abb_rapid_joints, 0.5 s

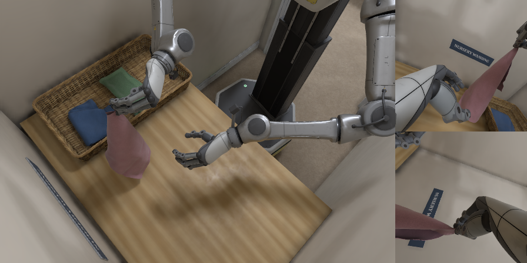R joints 93 21 -111 68 -14 -45 67, 861 108 441, 94 -22 -25, 28 93 25, 0, tips 18 46 135, 27 55 136, 6 51 135, -11 52 132. L joints 33 54 -57 94 -8 -21 146, 735 214 251, 40 -77 -50, -89 -46 0, 54, tips 13 -15 134, 25 -85 135, 7 -85 135, -12 -86 131. Torso joints 890. Base. Camera 967 524 1089, -31 -34 -89, -80 59 6
T_ROB_R: MoveAbsJ [93.4,20.6,-111.3,68.0,-13.8,-45.1,66.8], vmax, fine, tool0;
T_ROB_R: g_MoveTo 0.0;
T_ROB_R: Set_thumb [17.8,46.4,134.9];
T_ROB_R: Set_index [27.1,54.8,136.0];
T_ROB_R: Set_middle [6.0,50.9,135.1];
T_ROB_R: Set_ring [-11.3,51.8,131.6];
T_ROB_L: MoveAbsJ [33.4,54.0,-57.3,93.8,-7.7,-21.4,145.9], vmax, fine, tool0;
T_ROB_L: g_MoveTo 53.7;
T_ROB_L: Set_thumb [12.8,-15.5,134.0];
T_ROB_L: Set_index [24.5,-85.3,135.2];
T_ROB_L: Set_middle [6.7,-85.4,135.5];
T_ROB_L: Set_ring [-11.6,-86.0,131.2];
Set_torso [890.0];
Set_base [0.0,0.0,0.0];

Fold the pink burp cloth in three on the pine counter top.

T_ROB_R: MoveAbsJ [92.7,21.2,-111.4,66.6,-19.5,-42.6,68.2], vmax, fine, tool0;
T_ROB_R: Set_thumb [19.7,64.2,128.0];
T_ROB_R: Set_index [22.7,42.5,130.9];
T_ROB_R: Set_middle [5.7,45.9,132.3];
T_ROB_R: Set_ring [-11.3,51.9,131.4];
T_ROB_L: Set_thumb [12.8,-15.2,133.9];
T_ROB_L: Set_index [24.5,-84.8,135.1];
T_ROB_L: Set_middle [6.7,-84.8,135.4];
T_ROB_L: Set_ring [-11.6,-85.6,131.2];
Set_base [0.1,0.0,0.0];
